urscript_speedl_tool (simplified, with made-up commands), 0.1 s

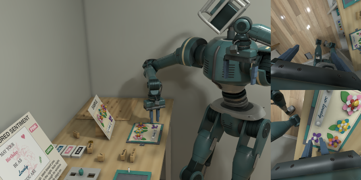R 78 738 1618, 0 100 1, -94 1 -34, 24. L 395 382 1204, 0 100 0, -65 0 76, 110. Base. Camera 790, -1 33 95, 100 4 0

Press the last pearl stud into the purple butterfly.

right: speedl(in_tool([-0.023, 0.097, -0.160, 0.00, -0.01, 0.05]), a=5)
right: rq_move(116)
left: speedl(in_tool([0.000, 0.000, 0.000, 0.00, 0.00, 0.00]), a=5)
left: rq_move(0)
set_base([0.000, 0.000, 0.00])
